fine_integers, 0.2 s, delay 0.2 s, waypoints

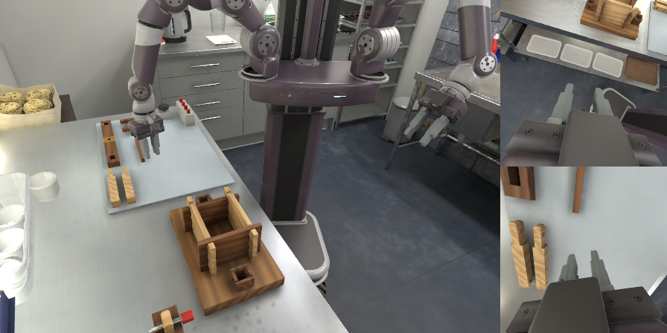R 187 -545 86, 1 1 -100, -67 74 0, 26. L 396 205 273, 31 -59 -75, -89 -46 0, 36. Base. Camera 1088 -285 673, -81 7 -58, 5 100 4
18670,-54528,8638,-11191,29216,14,2584,39600,20467,27332,22540,-13633,8567,3587,0,0,0

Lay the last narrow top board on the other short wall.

10358,-60088,5638,-7481,30512,-160,2584,39600,20467,27332,22553,-13705,8412,3587,-9,-5,6
